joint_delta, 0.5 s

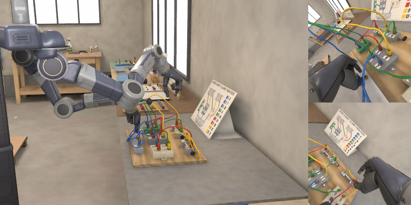R joints 18 68 -51 69 31 -83 40, 667 -124 1162, 1 7 -100, 99 -11 0, 14, tips 15 26 124, 15 67 125, 6 43 74, -10 40 66, -22 39 59. L joints -34 36 5 59 -40 -86 84, 569 44 952, 7 -4 -100, -60 -80 -1, 6, tips 15 -31 124, 15 -62 125, 7 -43 68, -10 -41 61, -22 -39 55. Torso joints 741. Base. Camera -258 -1426 1524, 52 82 -25, 84 -54 -1

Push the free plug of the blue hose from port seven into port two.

R500500500500500500500501t500499500i500500500m500500499r500500499l500500500 L501503500496499498498496t500497501i500503501m499500506r500500505l501500504 B500500500
